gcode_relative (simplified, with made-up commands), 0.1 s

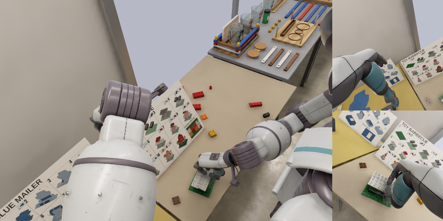R 388 95 71, 8 2 -100, 98 19 8, 2, tips 24 41 134, 27 71 136, 9 54 93. L 520 328 506, 0 0 -100, -100 0 0, 119, tips 22 14 152, 30 -130 154, 6 -130 154. Base. Camera 110 517 1052, 50 -46 -74, -76 -64 -12

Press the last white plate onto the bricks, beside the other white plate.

T1 G91 G1 X-0.3 Y-0.2 Z-1.4 A0.0 B0.0 C0.0 S0.3
T1 M100 (thumb) 0.1 -1.2 -0.5
